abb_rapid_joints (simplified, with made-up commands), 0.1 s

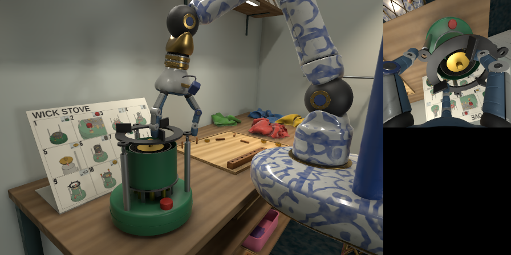R joints 9 20 64 113 -25 51 25, 360 300 241, 11 10 -99, 73 66 15, 104, tips 0 -68 146, 51 27 147, -49 25 147. Torso joints 574. Base. Camera -51 717 394, 60 -76 -25, -78 -63 1
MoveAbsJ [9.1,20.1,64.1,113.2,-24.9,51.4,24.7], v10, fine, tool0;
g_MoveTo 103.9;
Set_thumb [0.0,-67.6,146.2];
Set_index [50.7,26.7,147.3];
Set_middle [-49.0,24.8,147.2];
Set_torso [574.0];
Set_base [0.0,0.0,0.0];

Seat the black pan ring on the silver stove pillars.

MoveAbsJ [10.3,20.8,65.6,114.0,-26.3,50.8,25.9], v60, fine, tool0;
g_MoveTo 88.7;
Set_thumb [1.0,-42.6,146.2];
Set_index [36.7,9.8,145.3];
Set_middle [-39.8,11.9,146.2];
Set_base [0.1,0.0,0.0];
